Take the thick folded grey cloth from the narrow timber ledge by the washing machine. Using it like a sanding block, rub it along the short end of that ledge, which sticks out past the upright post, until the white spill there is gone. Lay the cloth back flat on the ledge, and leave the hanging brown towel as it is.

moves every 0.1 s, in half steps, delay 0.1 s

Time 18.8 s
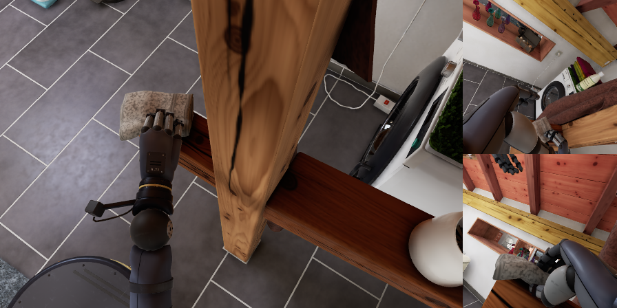C566 R462665335492559581512420559025t514526624i519565625m504567625r488567620l473566609e466675204 L412597359580538454461474412096t515512623i521394624m504394625r487393622l472396602e309631343

R538512465
R539512468
R530512476t506539483l497494499 L504500501
R511512491
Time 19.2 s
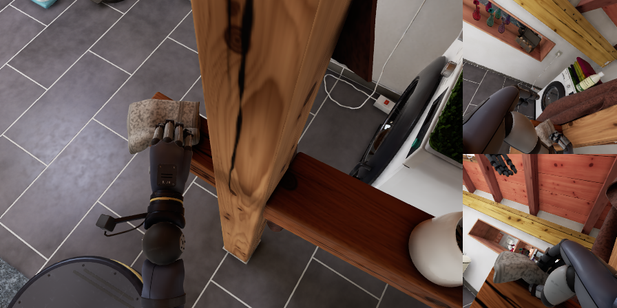C566 R467665329491558581512420559025t514526624i519565625m504566625r488567621l473566610e472669197 L412597358580538454461474412096t515512623i521394624m504394625r487393622l472396602e309631343

R492512506
R474512519l497496499
R460512525
R457512525 L499500501
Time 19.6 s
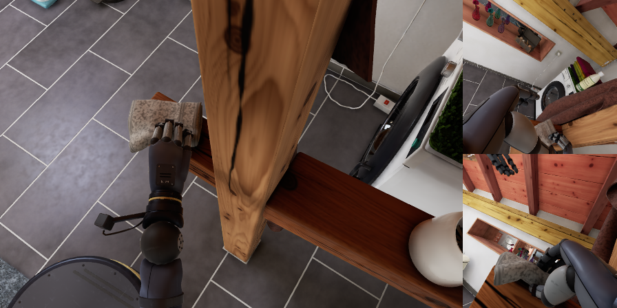C566 R465665330492558581512420559025t514526624i519565625m504566625r488567621l472565609e469672199 L413597358580538454461474412096t515512623i521394624m504394625r487393622l472396602e310631344

R465512522
R478512515
hold
R492512506
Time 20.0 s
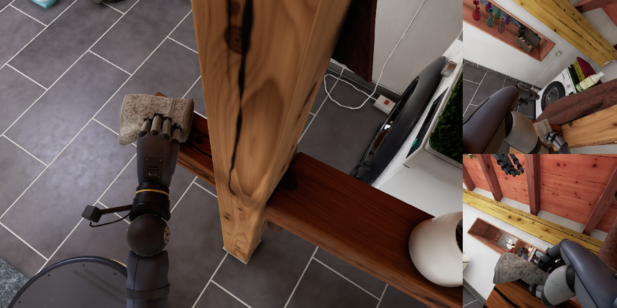C566 R460665333493559581512420559025t514526624i519565625m504566625r488567620l472565609e463676203 L412596358580538454461474412096t515512623i521394624m504394625r487393622l472396602e310631344

hold
R492510506t508539483r500496499l497496500
R492502506
R492488506500498508500
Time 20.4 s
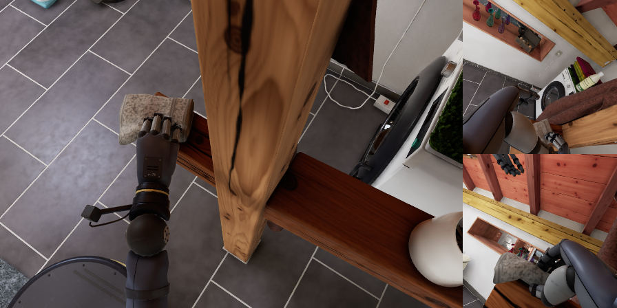C566 R460665333493559580512420559025t514526624i519565625m504566625r488566620l472564609e463676203 L412596358580538454461474412096t515512623i521394624m504394625r487393622l472396602e310631344

R494460503502498510500
R499436499504498507500r499497500l497500500
R508420486509496505500t503538483i501476491l502501500
R516420468511496505500
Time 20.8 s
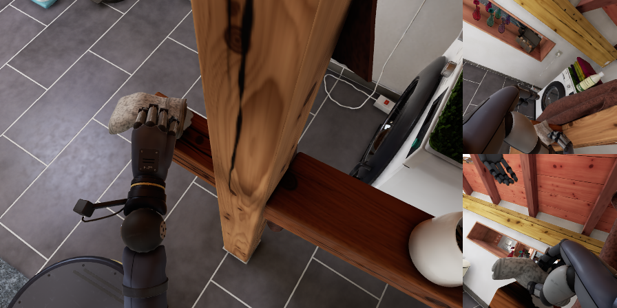C566 R459655334490557582515420558024t519527624i519567625m504566625r487564620l469562609e464675205 L412597359580538454461474412096t515512623i521394624m504394625r487393622l472396602e310631344

R525442441512494508500 L500500500
R529466417510490510500t500537483r501498500l501498500
R531480406512490511500
R532484407512492511500
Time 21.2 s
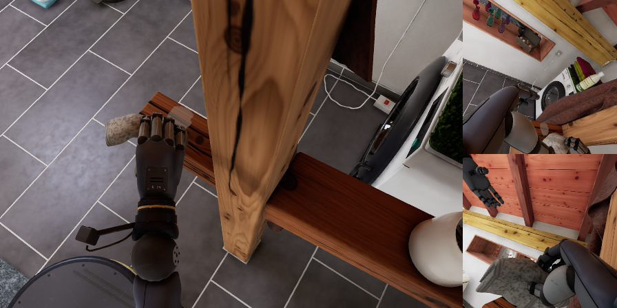C566 R465644320482550585516416552024t518527624i520567625m504566625r487564621l473562609e474667194 L412597359580538454461474412096t515512623i521394624m504394625r487393622l472396602e310631343

R537490408509494508500r500496499 L499500499
R540494414507498507500
R541498424506502505500
R540502436503506503500
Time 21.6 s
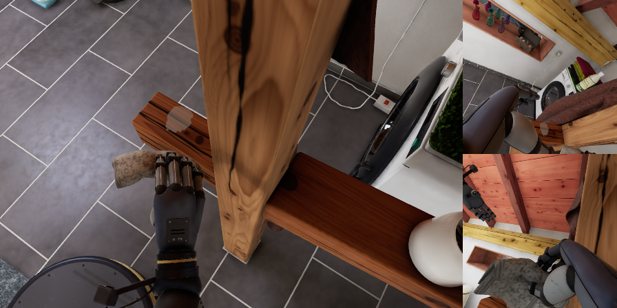C566 R474641298477542588521414547024t518527624i520567625m504566625r487563621l473561609e481643166 L412597359580538454461474412096t515512623i521394624m504394625r487393622l472396602e310631343

R531504455501506501500t500537484l500501500
R522504474
R511504488501502499500
R506504497
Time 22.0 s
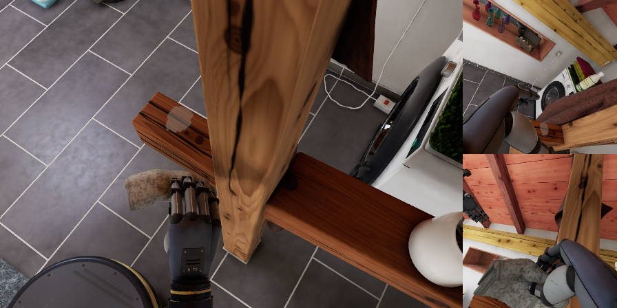C566 R478642292478541588523414546024t517527624i520567625m504566625r487563621l473562609e480637161 L412597358580538454461474412096t515512623i521394624m504394625r487393622l472396602e310631343

R501502499500502500500t499537484l500499500
R500500500
hold
R501500499
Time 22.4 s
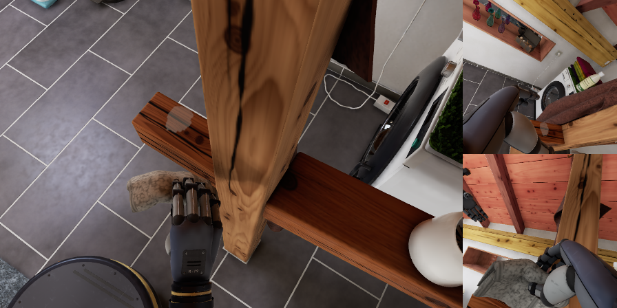C566 R479642292479541589523414545024t516527624i520566625m504567625r487564621l473561609e479637160 L412597358580538454461474412096t515512623i521394624m504394625r487393622l472396602e310631343

R508500491500504497500
R516500482498508496500
R533504468498514493500
R551510457498522490500
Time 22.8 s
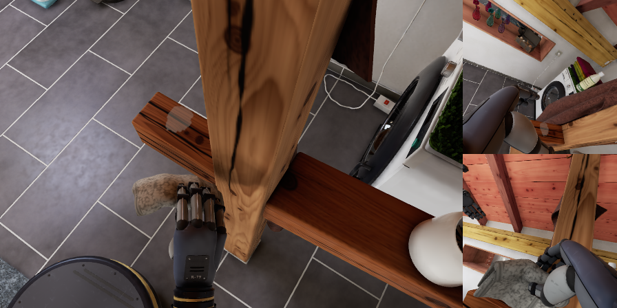C566 R483642288486543589523413545024t516527624i520566625m504567625r487564621l473561609e476636157 L412597359580538454461474412096t515512623i521394624m504394625r487393622l472396602e310631343

R565516448497526489500
R573518445494526489500t499537484l500501500
R579510448490528488500
R582498454486530489500
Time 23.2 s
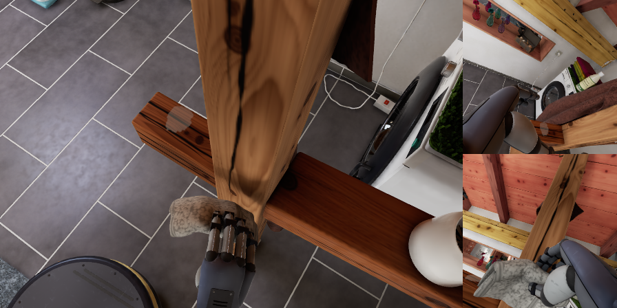C566 R497645278505546589524413544024t516527624i520566625m504567625r487564621l473561609e468635151 L412597358580538454461474412096t515512623i521394624m504394625r487393622l472396602e310631343

R581490461484530493500
R581488469483530498500
R586486476483530501500
R589486487483530501500
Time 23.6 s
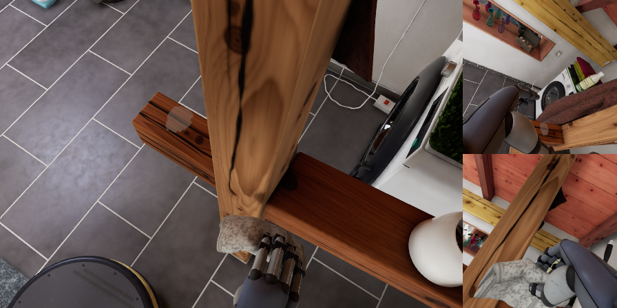C566 R519644269527557577532419549024t515527624i520566625m504567625r487565621l473562609e464636149 L412597358580538454461474412096t515512623i521394624m504394625r487393622l472396602e310631343

R591488511486524500500
R587490535489518498500
R581492557491510497500
R570494571494504497500
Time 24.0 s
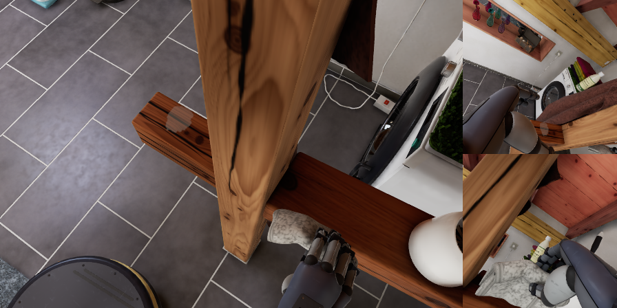C566 R536642273538563568538423551024t515527624i520566625m504567625r487565621l473562609e471641156 L412597358580538454461474412096t515512623i521394624m504394625r487393622l472396602e310631343

R561496582498500496500
R552498587501498496500
R545498586503494497500
R538502579503492497500
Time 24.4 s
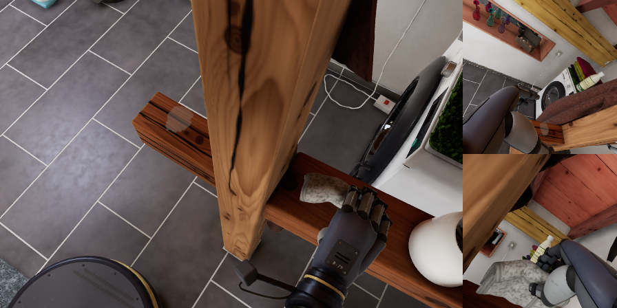C566 R551641293538563568536423552024t515527624i520566625m504567625r487565621l473562609e490642176 L412597359580538454461474412096t515512623i521394624m504394625r487393622l472396602e310631343

R524518556
R509534528503498497500
R493538496501498499500
R482532472
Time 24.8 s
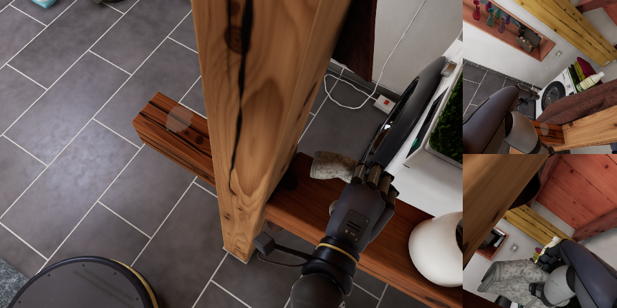C566 R554646300537562569534422552024t515527624i520566625m504567625r487565621l473562609e493642183 L412597359580538454461474412096t515512623i521394624m504394625r487393622l472396602e310631343

R476530464
R478530465
R482532469
R484534474
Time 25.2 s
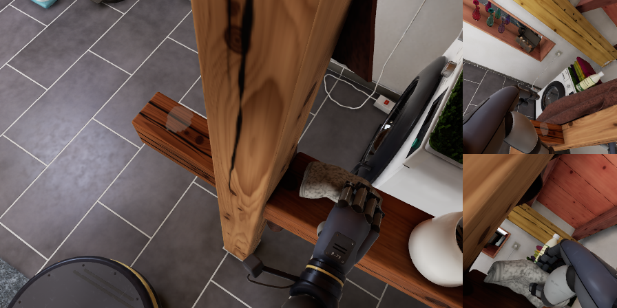C566 R550653293537562569534422552024t515527624i521566625m504567625r487565621l473562609e487645177 L412597358580538454461474412096t515512623i521394624m504394625r487393622l472396602e310631343

R488534481
R491530486
R495526490
R496522493
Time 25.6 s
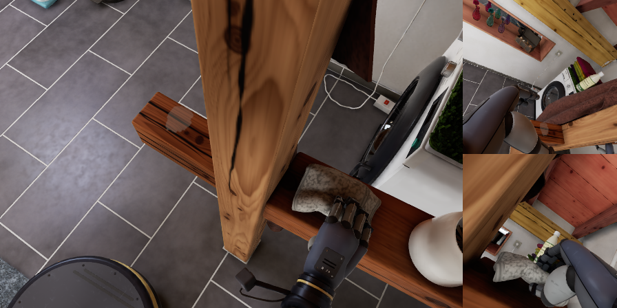C566 R547660289537562569534421552024t515527624i521566625m504567625r486565621l473562609e483648174 L412597358580538454461474412096t515512623i521394624m504394625r487393622l472396602e310631343

R497514497
hold
hold
hold
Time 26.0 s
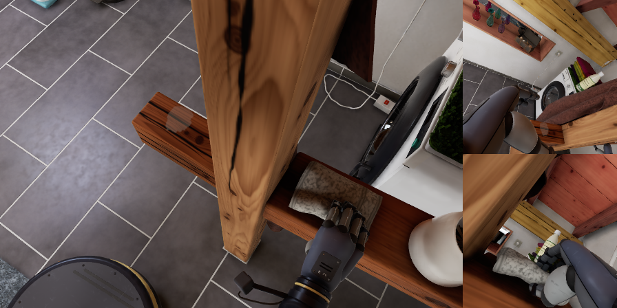C566 R547662288537562569534421552024t514527624i521566625m504567625r487565621l473562609e482649174 L412597358580538454461474412096t515512623i521394624m504394625r487393622l472396602e310631343

hold
R500498500t500529489i500482494m500490496r501495499l500499500
R499498499t500510498i500494499m500496499r500498500l500499500
R500496497t500499500i500501500m500501500r500501500l500501500
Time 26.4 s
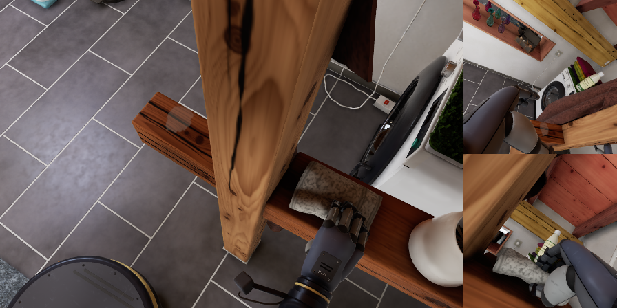C566 R547662288537562569534422552025t514527624i521566625m504567625r487565622l473561609e482649173 L412597358580538454461474412096t515512623i521394624m504394625r487393622l472396602e310631343

R500496497t500498500i499502500m500502500r500502500l500503500
R499496499t500498500i500503500m500503500r500504500l500505500
R499496499t500497500i500504500m500504500r500505500l500505500
R497496497t500489500i500511500m500511500r500511500l500514501
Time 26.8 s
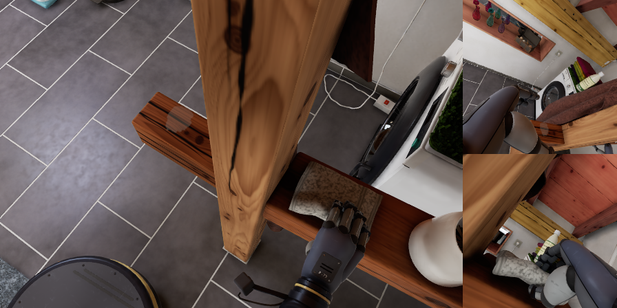C566 R547661288537562569534422552032t514523625i521570626m504571626r486569622l473566609e482649173 L412597359580538454461474412096t515512623i521394624m504394625r487393622l472396602e309631343

R497496497t500497500i500503500m500503500r501504500l499509500
R494498492t501492500i500509500m500508500r501509500l500512500
R491496483t501492500i500508500m500508500r501509500l500512500
R487496476r500509500
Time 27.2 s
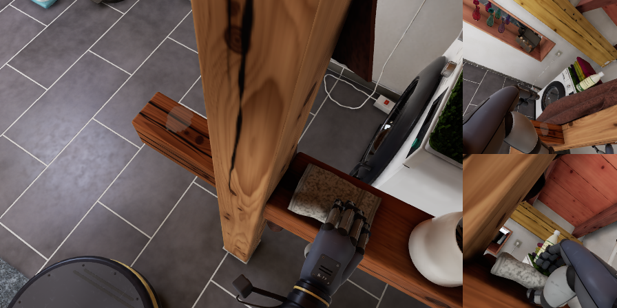C566 R546661286537562569534422552047t515516625i521578626m504578626r487578622l473579609e481648172 L412597359580538454461474412096t515512623i521394624m504394625r487393622l472396602e309631343

R484496471t500499500i500500499m500500499r500501500l500502500
R481494468t500494500i500506500m500505500r500506500l500503500
R480494465t500494500m500506500r500506500
R477492460
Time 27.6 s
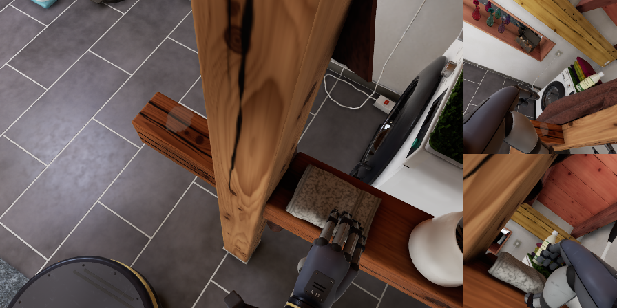C566 R542659280537562569534422552062t515509625i521585626m504585626r487586622l473587610e477647166 L412597359580538454461474412096t515512623i521394624m504394625r487393622l472396602e310631343

R475490457l500503499
R479492464
R487494476
R495498490
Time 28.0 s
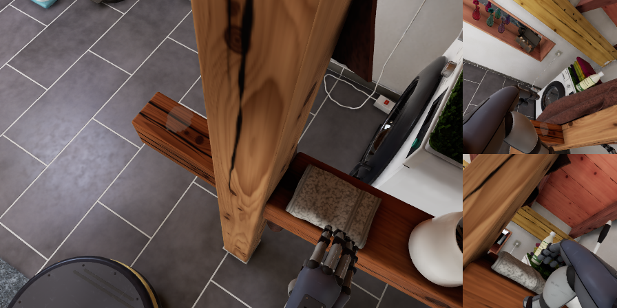C566 R538658271537562569534422552070t515504625i521589626m504589626r487589622l473591609e471643157 L412597358580538454461474412096t515512623i521394624m504394625r487393622l472396602e310631343

hold
R500500500
hold
hold
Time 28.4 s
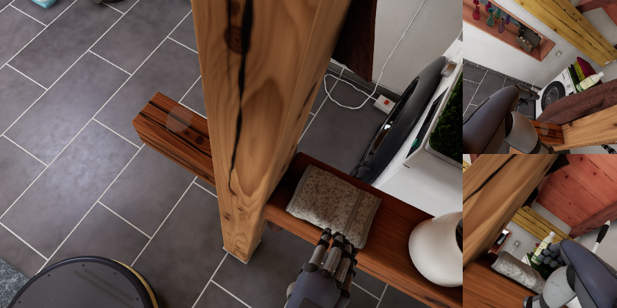C566 R538658271537562569534422552070t515504625i521589626m504589626r487589622l473591609e471642157 L412597359580538454461474412096t515512623i521394624m504394625r487393622l472396602e310631343

hold
hold
hold
hold
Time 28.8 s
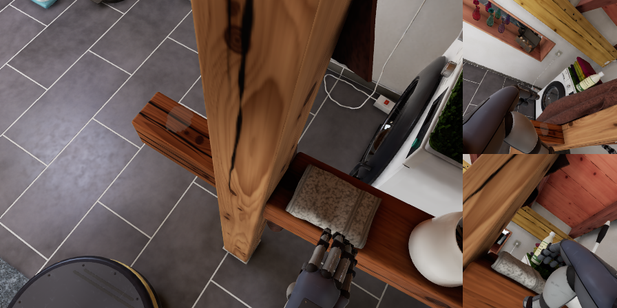C566 R538658271537562569534422552070t515504625i521589626m504589626r487589622l473591609e471642157 L412597359580538454461474412096t515512623i521394624m504394625r487393622l472396602e310631343

hold
hold
hold
hold
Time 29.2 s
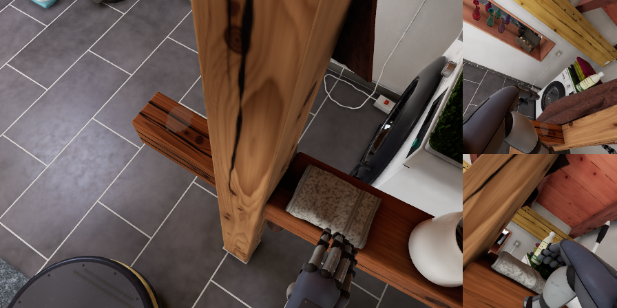C566 R538658271537562569534422552070t515504625i521589626m504589626r487589622l473591609e471642157 L412597359580538454461474412096t515512623i521394624m504394625r487393622l472396602e309631343

hold
hold
hold
hold
